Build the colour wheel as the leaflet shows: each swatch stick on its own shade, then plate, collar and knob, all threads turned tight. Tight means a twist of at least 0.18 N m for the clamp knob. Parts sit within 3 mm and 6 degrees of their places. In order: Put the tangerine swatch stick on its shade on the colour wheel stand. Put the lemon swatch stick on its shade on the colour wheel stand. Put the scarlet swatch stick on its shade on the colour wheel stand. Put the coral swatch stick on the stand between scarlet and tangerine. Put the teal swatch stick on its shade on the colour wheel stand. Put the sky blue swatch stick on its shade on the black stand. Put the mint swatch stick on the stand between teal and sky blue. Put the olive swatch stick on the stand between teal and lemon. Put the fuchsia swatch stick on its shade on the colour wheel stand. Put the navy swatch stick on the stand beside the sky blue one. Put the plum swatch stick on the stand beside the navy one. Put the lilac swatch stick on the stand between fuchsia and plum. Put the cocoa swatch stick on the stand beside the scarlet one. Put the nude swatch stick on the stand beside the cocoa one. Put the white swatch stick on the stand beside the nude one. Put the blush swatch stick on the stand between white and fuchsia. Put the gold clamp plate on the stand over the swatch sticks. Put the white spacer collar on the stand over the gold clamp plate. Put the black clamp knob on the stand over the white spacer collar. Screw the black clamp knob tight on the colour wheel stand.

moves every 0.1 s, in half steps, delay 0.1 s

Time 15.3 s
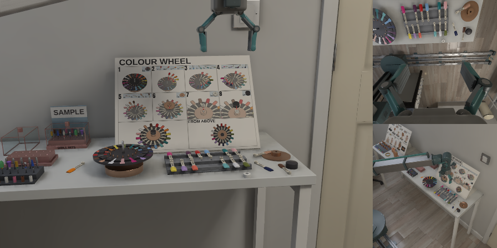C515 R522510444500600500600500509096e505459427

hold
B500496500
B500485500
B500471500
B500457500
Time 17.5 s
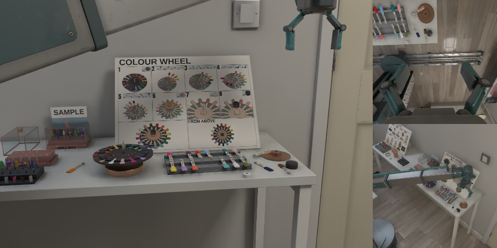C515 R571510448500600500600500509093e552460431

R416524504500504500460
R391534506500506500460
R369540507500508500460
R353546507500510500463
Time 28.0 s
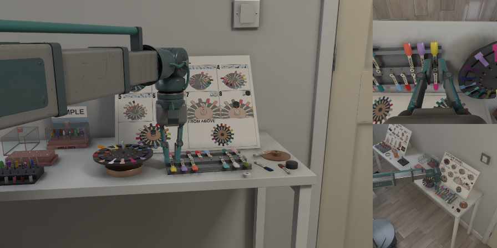C515 R490573448500600500401500487013e478516426

R500512500
hold
hold
R500500500500500500493
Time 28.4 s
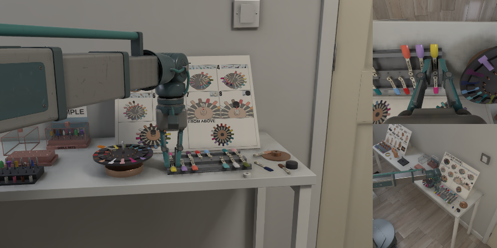C515 R490575448500600500401500487013e478518426

hold
hold
hold
hold
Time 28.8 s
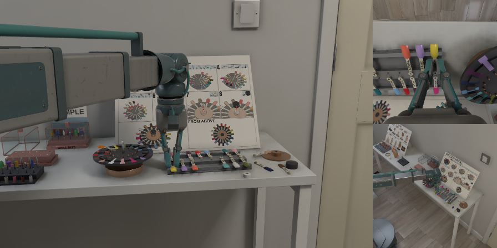C515 R490575448500600500401500487006e478518426

hold
R500500500500500500497
hold
hold
R500488500
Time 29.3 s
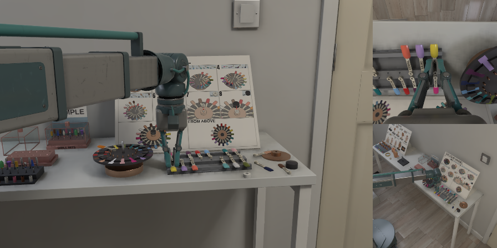C515 R490575448500600500401500487006e478518426

R500474500500492500500
R496454501500468500500
R491440502497438500500
R484434505496408498500
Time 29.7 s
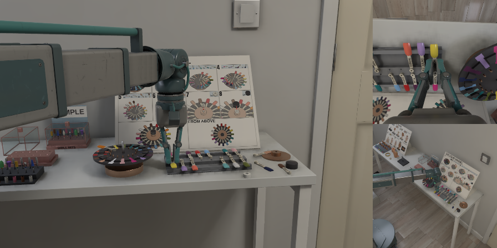C515 R489571448500600500403500477006e478513426

R478436508496388498500
R469444510497376497500
R463454512496372495500
R459464513496370495500
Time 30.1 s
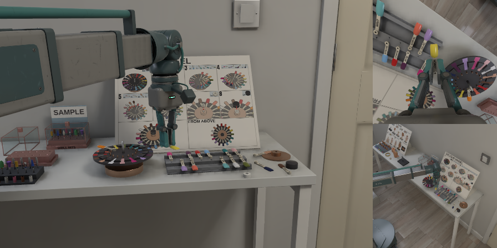C515 R485561450502600499434500425006e473504428

R456472515496368495500
R453480515499368496500
R453484515501368494500
R451490516502370496500
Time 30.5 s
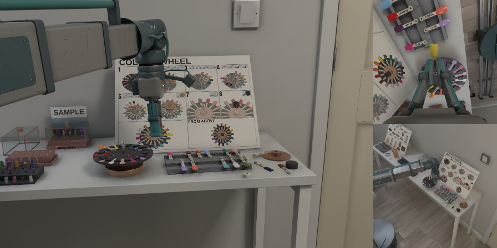C515 R478556452506600500502500400006e465501429

R451494516502370496500
R451496516502370496500
R450498518505370496500
R447500517505370496500
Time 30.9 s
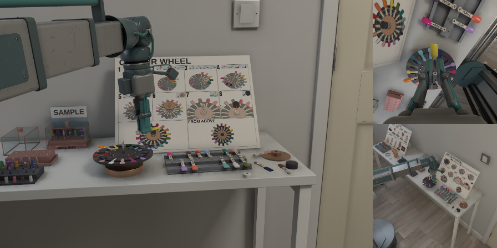C515 R470555455506600506568500427006e458500428

R446504519506368498500
R441508520504368499500
R438514519506370501500
R440526518506380501500
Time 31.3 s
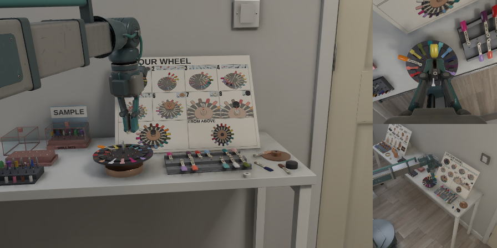C515 R461556458501599511600500492006e453502428

R446536516506396501500
R463540512503426500500
R481536505501454502500
R494526502
